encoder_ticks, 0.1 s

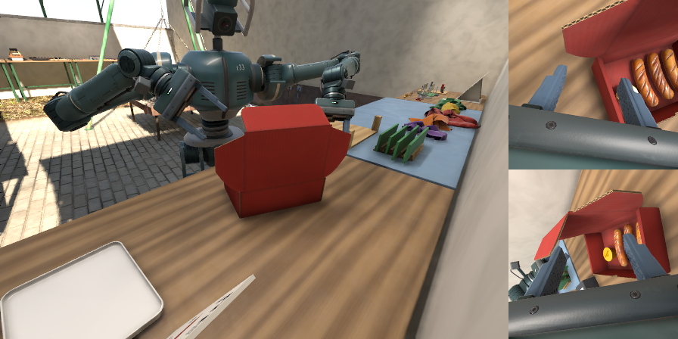R joints 65 55 -44 119 -94 61 -109, 487 -119 242, 48 69 -55, 0 -62 -78, 72. L joints 122 66 -119 120 -97 48 -150, 500 222 168, 56 -31 -76, -48 -88 0, 64. Torso joints 329. Base. Camera 1017 -212 398, -83 32 -46, 34 94 3
2784,2673,1542,3397,978,2743,813,72,3434,2794,699,3411,942,2595,340,64,329,0,0,2048

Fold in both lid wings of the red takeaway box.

2838,2656,1498,3381,948,2833,647,72,3448,2768,689,3370,976,2582,304,72,329,0,0,2048
